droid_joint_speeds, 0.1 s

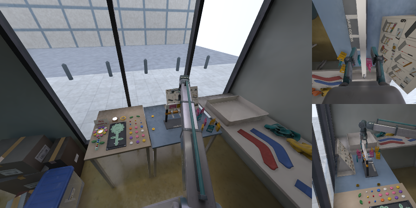R joints 19 101 183 183 0 -101 -109, 816 -270 233, 0 0 -100, 100 0 0, 38. Torso joints 619. Base. Camera 40 151 823, 78 -17 -60, -22 -98 0

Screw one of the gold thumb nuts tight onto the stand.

[-0.30, -0.01, 0.039, 0.039, -0.13, 0.08, -0.50, 0.54, 0.000, 0.000, 0.000, 0.00]
